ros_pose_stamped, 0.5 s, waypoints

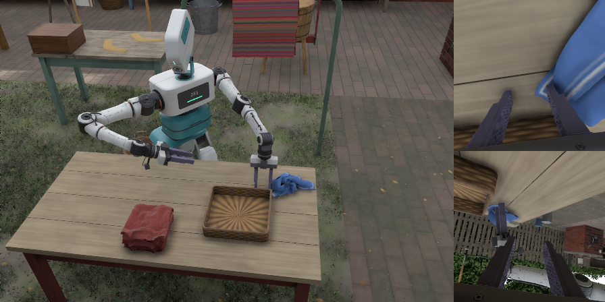R 413 -230 956, 40 82 -41, -90 44 0, 45. L 674 9 796, 17 -19 -97, 75 66 0, 56. Base. Camera 1679 -1011 2106, -62 50 -60, 64 77 -3
right_pose: {position: {x: 0.4130, y: -0.2296, z: 0.9555}, orientation: {x: -0.446, y: 0.710, z: 0.288, w: 0.463}}
right_gripper: {position: 0.0454}
left_pose: {position: {x: 0.6742, y: 0.0093, z: 0.7965}, orientation: {x: 0.406, y: 0.905, z: -0.055, w: 0.118}}
left_gripper: {position: 0.0556}
base: {forward: 0.0000, left: 0.0000, turn_left: 0.000}

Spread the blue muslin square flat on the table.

right_pose: {position: {x: 0.4131, y: -0.2296, z: 0.9555}, orientation: {x: -0.446, y: 0.710, z: 0.288, w: 0.462}}
left_pose: {position: {x: 0.6734, y: 0.0163, z: 0.8269}, orientation: {x: 0.404, y: 0.900, z: -0.066, w: 0.148}}
left_gripper: {position: 0.0526}
base: {forward: -0.0001, left: 0.0000, turn_left: 0.000}
